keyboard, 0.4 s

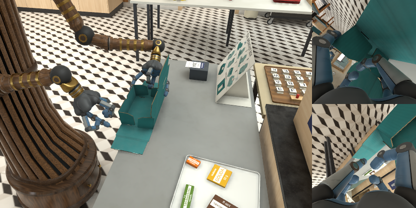R -220 749 846, 58 81 -13, 77 -59 -24, 14, tips 0 0 179, 34 0 132, 0 34 132, -34 0 132. L -39 777 1145, -17 58 -80, 12 82 56, 0, tips 0 -18 149, 98 2 179, 0 -35 132, -90 -1 180. Base. Camera 841, 0 60 80, 100 0 0

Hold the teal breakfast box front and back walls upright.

R> a16 f58 s12 k4 q2 l4 L> a1 f3 w1 l1
